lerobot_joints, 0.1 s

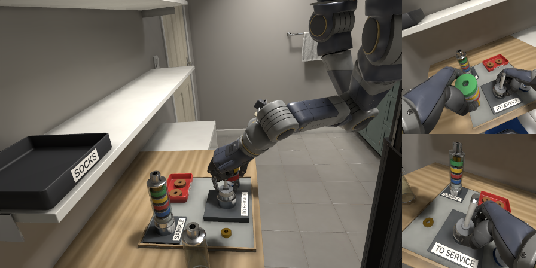R joints 57 -16 -59 90 12 -44 -1, 431 -31 86, 1 42 -91, 100 -1 0, 29, tips 16 15 125, 15 74 126, 6 45 63, -10 43 55, -22 42 50. L joints -90 43 115 121 0 -80 -33, 400 103 232, 0 -38 -93, -100 0 0, 41, tips 16 -18 124, 24 -73 125, 7 -74 125, -10 -43 56, -22 -42 51. Torso joints 755. Base. Camera 346 735 632, 18 -90 -40, -98 -15 -10
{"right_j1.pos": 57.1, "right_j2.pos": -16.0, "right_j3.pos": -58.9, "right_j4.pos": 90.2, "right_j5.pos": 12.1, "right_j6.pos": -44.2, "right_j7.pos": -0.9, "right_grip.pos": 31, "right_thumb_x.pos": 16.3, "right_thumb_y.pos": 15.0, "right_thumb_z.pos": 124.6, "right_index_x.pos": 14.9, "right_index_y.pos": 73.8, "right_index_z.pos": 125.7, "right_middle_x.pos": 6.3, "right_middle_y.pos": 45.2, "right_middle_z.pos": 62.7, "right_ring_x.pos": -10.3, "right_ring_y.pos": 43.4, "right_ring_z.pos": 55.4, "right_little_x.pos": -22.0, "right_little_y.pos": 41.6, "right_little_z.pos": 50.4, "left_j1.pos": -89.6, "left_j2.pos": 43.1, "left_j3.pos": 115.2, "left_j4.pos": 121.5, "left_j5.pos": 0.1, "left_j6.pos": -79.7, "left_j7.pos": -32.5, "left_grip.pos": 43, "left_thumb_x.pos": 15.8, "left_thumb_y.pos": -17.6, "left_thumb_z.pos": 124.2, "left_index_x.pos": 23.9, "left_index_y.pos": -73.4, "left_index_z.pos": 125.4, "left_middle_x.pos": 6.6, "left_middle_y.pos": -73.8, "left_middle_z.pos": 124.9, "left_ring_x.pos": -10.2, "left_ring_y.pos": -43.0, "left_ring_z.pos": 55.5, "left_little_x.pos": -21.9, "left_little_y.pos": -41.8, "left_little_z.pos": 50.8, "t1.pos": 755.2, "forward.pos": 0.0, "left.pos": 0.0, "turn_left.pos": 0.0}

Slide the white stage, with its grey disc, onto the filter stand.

{"right_j1.pos": 57.3, "right_j2.pos": -16.3, "right_j3.pos": -58.9, "right_j4.pos": 90.1, "right_j5.pos": 11.7, "right_j6.pos": -44.0, "right_j7.pos": -0.6, "right_grip.pos": 33, "right_thumb_x.pos": 16.3, "right_thumb_y.pos": 12.6, "right_thumb_z.pos": 124.6, "right_index_x.pos": 15.0, "right_index_y.pos": 76.3, "right_index_z.pos": 125.6, "right_middle_x.pos": 6.3, "right_middle_y.pos": 44.8, "right_middle_z.pos": 62.0, "right_ring_x.pos": -10.4, "right_ring_y.pos": 43.5, "right_ring_z.pos": 55.0, "right_little_x.pos": -22.3, "right_little_y.pos": 41.6, "right_little_z.pos": 50.7, "left_j1.pos": -89.6, "left_j2.pos": 43.1, "left_j3.pos": 115.2, "left_j4.pos": 121.5, "left_j5.pos": 0.1, "left_j6.pos": -79.8, "left_j7.pos": -32.5, "left_grip.pos": 27, "left_thumb_x.pos": 18.0, "left_thumb_y.pos": -42.4, "left_thumb_z.pos": 118.2, "left_index_x.pos": 22.7, "left_index_y.pos": -64.0, "left_index_z.pos": 123.4, "left_middle_x.pos": 6.0, "left_middle_y.pos": -59.9, "left_middle_z.pos": 120.2, "left_ring_x.pos": -10.3, "left_ring_y.pos": -43.1, "left_ring_z.pos": 55.3, "left_little_x.pos": -21.2, "left_little_y.pos": -40.9, "left_little_z.pos": 51.5, "t1.pos": 755.2, "forward.pos": -0.2, "left.pos": 0.0, "turn_left.pos": 0.0}
